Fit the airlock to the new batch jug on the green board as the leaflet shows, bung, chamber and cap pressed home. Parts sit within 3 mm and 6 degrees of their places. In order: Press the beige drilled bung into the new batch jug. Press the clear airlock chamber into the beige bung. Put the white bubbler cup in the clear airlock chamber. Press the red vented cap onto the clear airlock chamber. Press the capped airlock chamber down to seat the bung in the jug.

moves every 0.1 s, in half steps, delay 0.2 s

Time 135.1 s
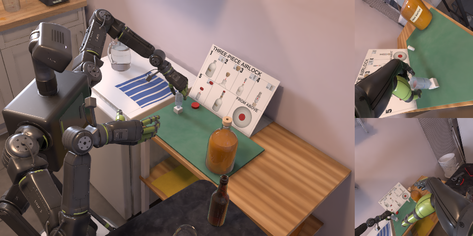C541 R482695474522532592597501476096t515488623i521606624m504606625r487607622l472604602e438746400 L522789625519595524421500561026t515482624i515424625m506457575r490460566l479461559e432704642

Li500505500
Lt500497500i500505500
Lt500497500i500506500
L498496498t500492499i501509498m500500499
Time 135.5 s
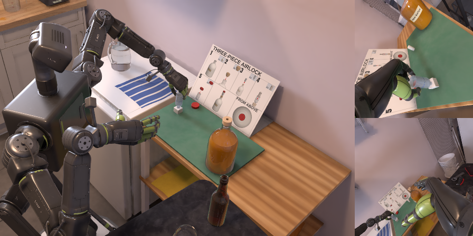C541 R482695474522532592597501476096t515488623i521606624m504606625r487607622l472604602e438746400 L522789625519595524421500561019t515477624i515430626m506457575r490460566l479461559e432704642

L498484498t502483496i503517495m500500497r500500497l500500498
L498470498t502474492i504524491l501500497
L496460499m500500497r500500497
L496458499t503473492i503524492m500500497r500500497l501499497
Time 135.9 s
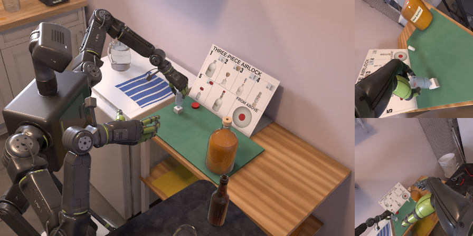C541 R482695474522532592597501476096t515488623i521606624m504606625r487607622l472604602e438746400 L522787625519595524421500561017t515476624i516433625m506457572r490460564l479461558e431704642

L498460498t503474492m500500497r500500497
L498464498m500500497l500500498
L498478498m500500497r500500497l500500498
hold
